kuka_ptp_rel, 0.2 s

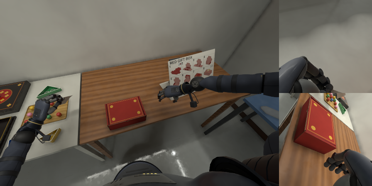R joints 91 62 -125 102 116 -21 -62, 491 -246 908, 18 -2 -98, 28 96 3, 75, tips 15 2 124, 21 92 126, 4 92 125, -13 93 122, -28 94 107. L joints -12 40 7 91 -19 35 61, 533 368 989, 81 -39 -44, -39 19 -90, 0, tips 12 -43 123, 21 -50 124, 4 -52 125, -12 -49 122, -28 -49 109. Torso joints 783. Base. Head -9 52. Camera 124 -10 1487, 61 -9 -78, -15 -99 0

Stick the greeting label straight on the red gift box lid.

R: PTP_REL {A1 0.00, A2 -0.09, A3 0.02, A4 -0.09, A5 0.00, A6 -0.09, A7 0.07}
L: PTP_REL {A1 0.33, A2 -0.03, A3 -0.25, A4 -0.32, A5 -0.03, A6 0.02, A7 0.02}
SET_base({forward -17.9, left -0.5, turn_left 3.23})
